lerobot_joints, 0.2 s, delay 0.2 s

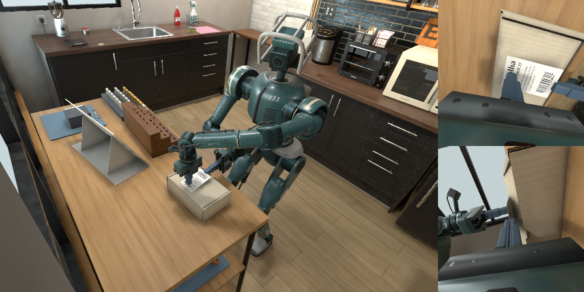R joints 26 13 -76 112 -49 -79 165, 445 30 95, 99 9 -14, -14 -1 -99, 0. L joints 100 8 -114 64 110 -75 -33, 549 40 101, -2 1 -100, -100 -9 2, 0. Torso joints 367. Base. Camera 968 698 875, -53 -61 -60, -79 61 7
{"right_j1.pos": 26.4, "right_j2.pos": 13.4, "right_j3.pos": -76.1, "right_j4.pos": 111.8, "right_j5.pos": -49.2, "right_j6.pos": -79.2, "right_j7.pos": 164.7, "right_grip.pos": 0, "left_j1.pos": 99.5, "left_j2.pos": 7.6, "left_j3.pos": -114.4, "left_j4.pos": 63.8, "left_j5.pos": 109.6, "left_j6.pos": -75.2, "left_j7.pos": -33.4, "left_grip.pos": 0, "t1.pos": 366.7, "forward.pos": 0.0, "left.pos": 0.0, "turn_left.pos": 0.0}

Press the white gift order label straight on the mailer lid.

{"right_j1.pos": 26.1, "right_j2.pos": 13.1, "right_j3.pos": -75.6, "right_j4.pos": 111.8, "right_j5.pos": -48.7, "right_j6.pos": -79.1, "right_j7.pos": 164.1, "right_grip.pos": 9, "left_j1.pos": 97.5, "left_j2.pos": 7.3, "left_j3.pos": -114.8, "left_j4.pos": 63.1, "left_j5.pos": 108.4, "left_j6.pos": -73.7, "left_j7.pos": -33.5, "left_grip.pos": 0, "t1.pos": 367.0, "forward.pos": 0.0, "left.pos": 0.1, "turn_left.pos": 0.0}
